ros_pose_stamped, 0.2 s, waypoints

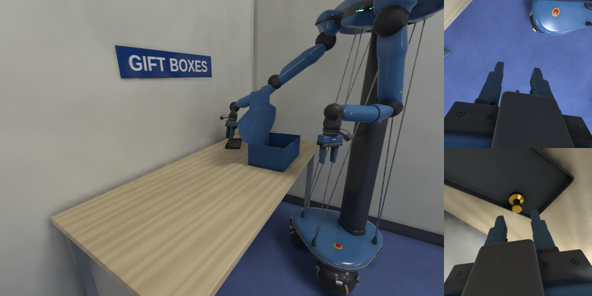R 656 -390 73, 22 10 -97, -40 92 0, 40. L 304 248 102, 0 0 -100, -100 -3 0, 44. Base. Camera 898 1067 471, -12 -94 -31, -99 14 -4
right_pose: {position: {x: 0.6565, y: -0.3903, z: 0.0728}, orientation: {x: -0.203, y: 0.972, z: 0.026, w: 0.118}}
right_gripper: {position: 0.0397}
left_pose: {position: {x: 0.3040, y: 0.2482, z: 0.1020}, orientation: {x: 0.718, y: -0.696, z: -0.001, w: 0.002}}
left_gripper: {position: 0.0441}
base: {forward: 0.0000, left: 0.0000, turn_left: 0.000}

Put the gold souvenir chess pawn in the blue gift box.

right_pose: {position: {x: 0.6565, y: -0.3903, z: 0.0308}, orientation: {x: -0.203, y: 0.972, z: 0.023, w: 0.116}}
left_pose: {position: {x: 0.3040, y: 0.2482, z: 0.0600}, orientation: {x: 0.719, y: -0.695, z: 0.000, w: 0.003}}
base: {forward: 0.0000, left: -0.0004, turn_left: 0.000}
